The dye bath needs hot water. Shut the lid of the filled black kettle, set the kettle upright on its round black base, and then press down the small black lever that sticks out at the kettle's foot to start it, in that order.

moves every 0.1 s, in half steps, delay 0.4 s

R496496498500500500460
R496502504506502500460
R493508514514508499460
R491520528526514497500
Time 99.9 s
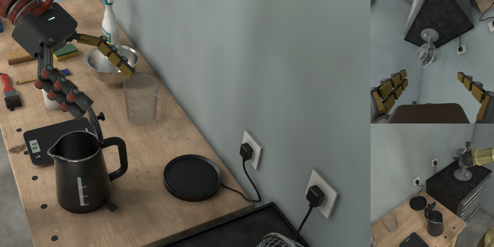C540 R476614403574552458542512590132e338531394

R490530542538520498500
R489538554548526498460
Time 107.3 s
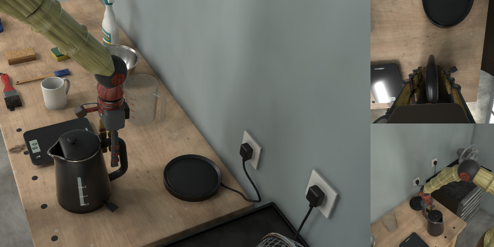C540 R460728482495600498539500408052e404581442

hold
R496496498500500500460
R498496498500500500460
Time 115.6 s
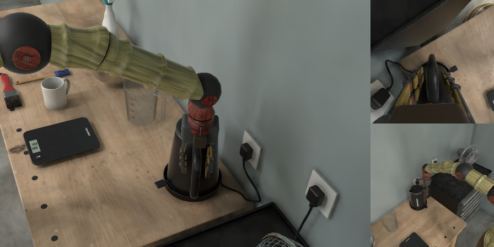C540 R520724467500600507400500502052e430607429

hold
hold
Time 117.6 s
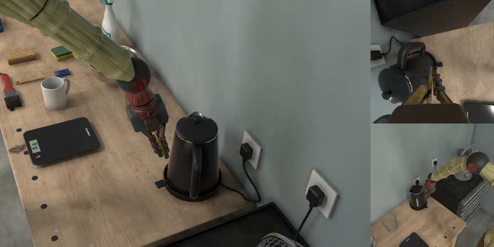C540 R496717472526596513410529467000e409577430

hold
hold
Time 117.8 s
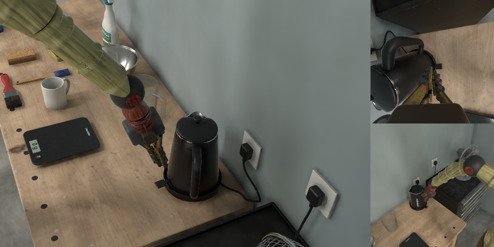C540 R495727474529594515414533461000e410583432

hold
hold
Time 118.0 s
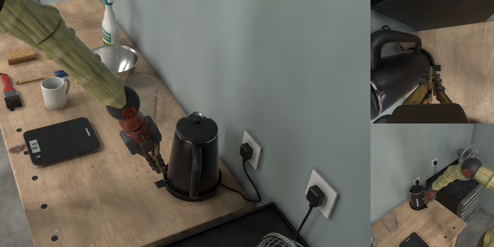C540 R494733474532593516417536457000e412586433

hold
hold
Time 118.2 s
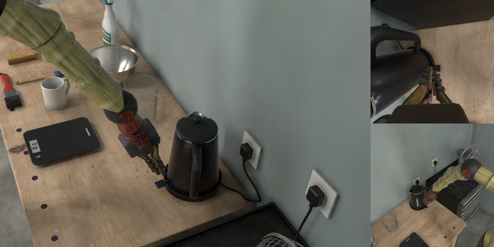C540 R494734475533593517418537457000e412587433

R498496500
hold
hold
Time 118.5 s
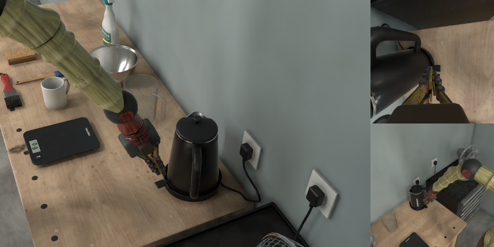C540 R494734474533593517418537457000e412587433

R498496498
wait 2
R500518500
R502538502
R504550504
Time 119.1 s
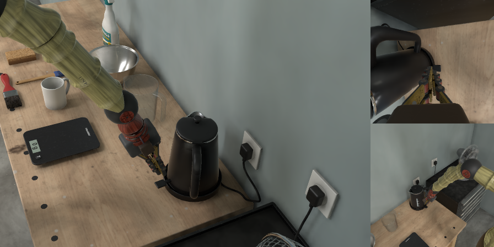C540 R494734475533593517418537457000e412587433

R506538506500502500500
R500530502
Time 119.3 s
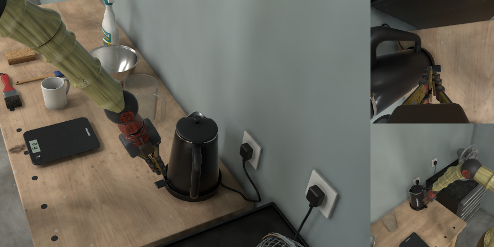C540 R494735475533593517418537457000e412587433

R498522500
R496518498
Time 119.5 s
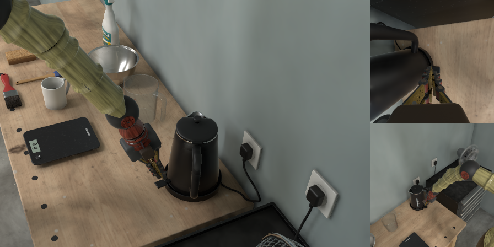C540 R495740475532593517418537457000e414590434

R496518498
R498510498
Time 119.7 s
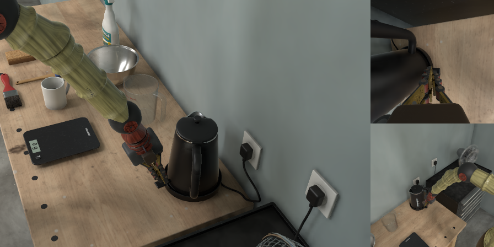C540 R495744476532593517417536457000e415594435

hold
hold
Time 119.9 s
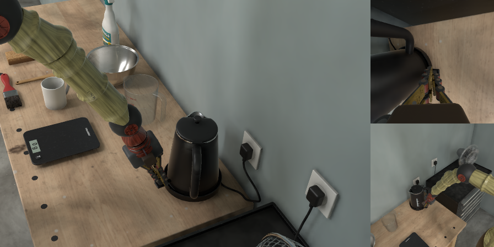C540 R495747476532593517417536457000e416596435

hold
hold
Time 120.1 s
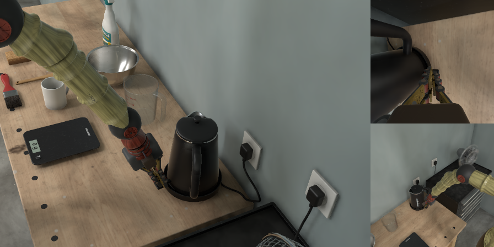C540 R495749476532593517417536457000e417598436

hold
R494474498
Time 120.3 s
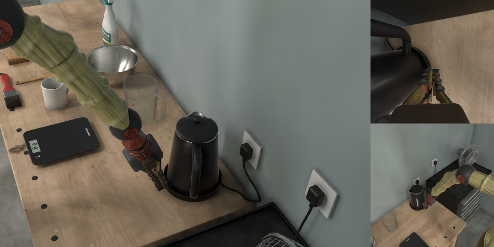C540 R496749476532593517417536457000e417599436

R490450496500500500540
R480422489500500498540
R465412480500500500540
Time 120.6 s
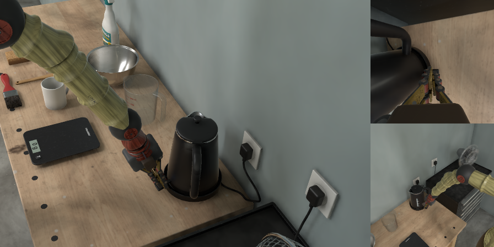C540 R495749476532593517417536457000e417599436

R453404476500500500540
R449402474500500502540
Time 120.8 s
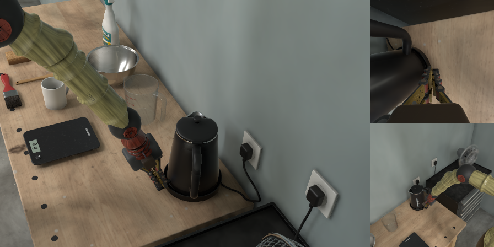C540 R495747476532593517417536457000e417598435

R447402473498498502540
R451402474498500502540
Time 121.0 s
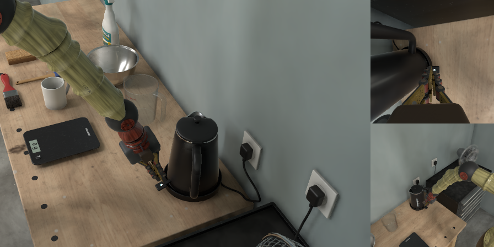C540 R493739474533593517417537457000e414592434

R453406476500500502540
R455414478500500502540
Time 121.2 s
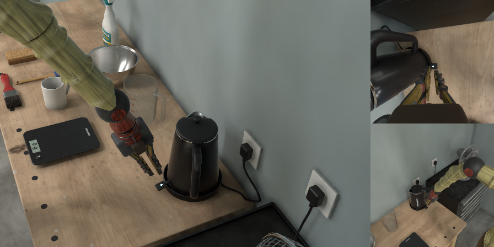C540 R488730472533593517418537457014e409583432

R465432480500500500540
R475452487498500500536
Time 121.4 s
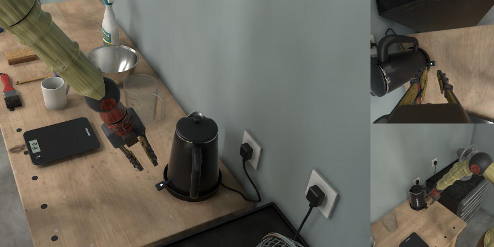C540 R483720469533593517418537457032e403574429

R486474493
R494488498500500502500
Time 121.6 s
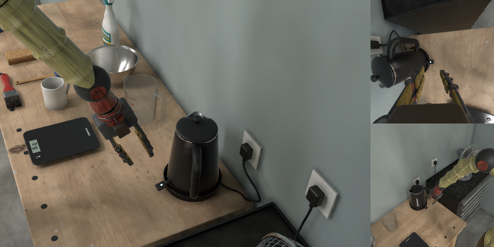C540 R479711467533593517418537457050e397566425

hold
R498496498
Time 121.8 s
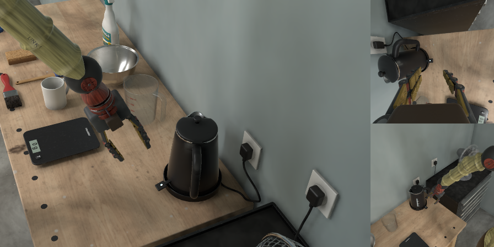C540 R476705465533593517418538457068e392561423

hold
hold
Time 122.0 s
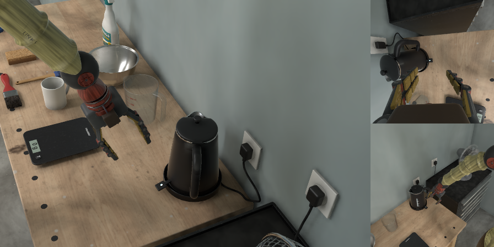C540 R475703465533593517418537457086e390559422

hold
R496496498
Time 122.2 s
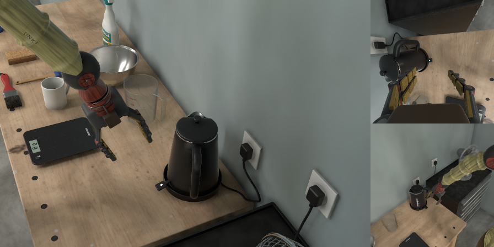C540 R475703465532593517417537457090e390559422

R496496498
hold
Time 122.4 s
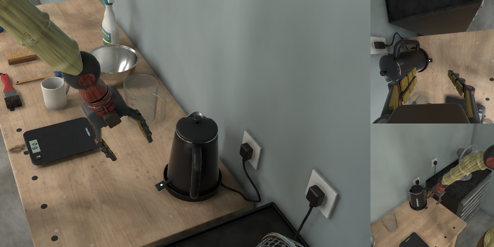C540 R475703465532593517417537457090e390558421

hold
hold
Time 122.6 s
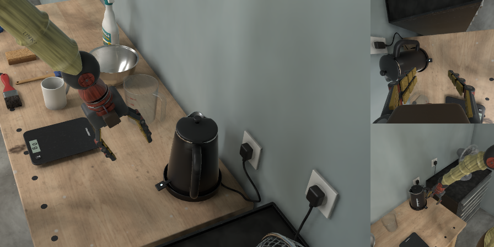C540 R475703465532593517417537457090e390558421

hold
hold
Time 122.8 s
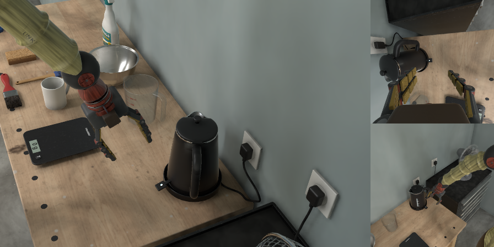C540 R475703465532593517417537457090e390558421

hold
hold
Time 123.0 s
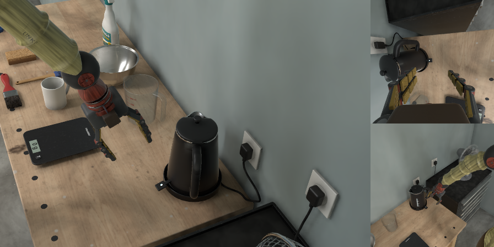C540 R475703465532593517417537457090e390558421

hold
hold
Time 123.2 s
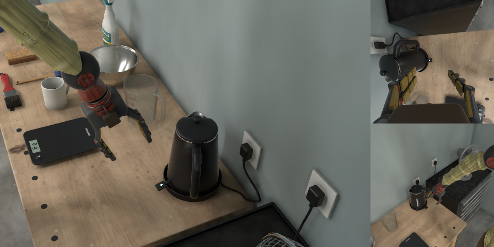C540 R475703465532593517417537457090e390558421

done
